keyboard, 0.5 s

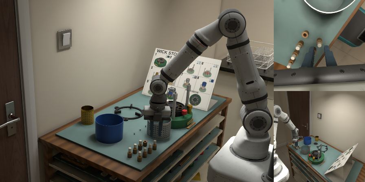R 115 722 1353, 0 100 0, 100 0 3, 24. Base. Camera 815, 2 36 93, 100 -5 0

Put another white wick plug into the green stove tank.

> f5 s1 q1
